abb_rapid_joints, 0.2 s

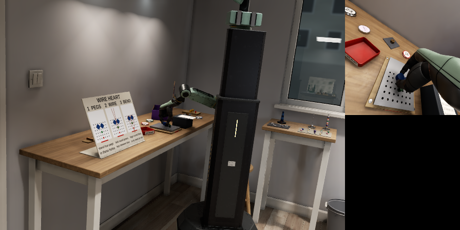R joints -111 -3 111 -32 -87 56, 19 439 59, 0 1 -100, 64 77 0, 9, tips 19 36 148, 21 75 150, 9 54 75, -13 51 67. Torso joints 764. Base. Camera -2255 495 581, 98 -4 -20, -3 -100 9
MoveAbsJ [-110.7,-2.8,110.6,-31.7,-87.4,56.0], vmax, fine, tool0;
g_MoveTo 9.5;
Set_thumb [19.3,35.8,148.2];
Set_index [20.8,74.7,149.9];
Set_middle [8.5,53.9,75.3];
Set_ring [-13.3,51.4,67.0];
Set_torso [763.7];
Set_base [0.0,0.0,0.0];

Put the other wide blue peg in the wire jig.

MoveAbsJ [-110.7,-3.0,109.9,-31.8,-86.7,56.4], vmax, fine, tool0;
g_MoveTo 0.0;
Set_thumb [20.3,50.1,144.4];
Set_index [22.7,60.7,145.5];
Set_middle [8.5,53.1,75.9];
Set_ring [-13.3,50.6,67.6];
Set_base [0.1,0.0,0.0];
